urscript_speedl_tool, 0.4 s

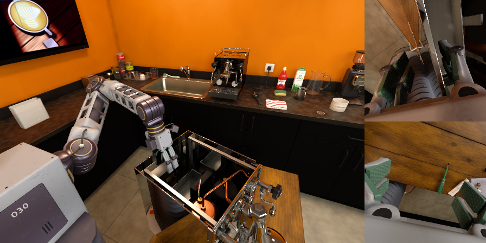R -190 447 -191, 0 100 0, -43 0 -91, 112. L -86 499 512, 15 98 -13, 73 -20 -65, 56. Camera 1638, -2 52 86, 100 5 0

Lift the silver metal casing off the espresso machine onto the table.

speedl(in_tool([0.000, 0.000, 0.000, 0.00, 0.00, 0.00]), a=5) # right
rq_move(0) # right
speedl(in_tool([-0.001, 0.000, 0.001, 0.00, -0.01, 0.01]), a=5) # left
rq_move(216) # left
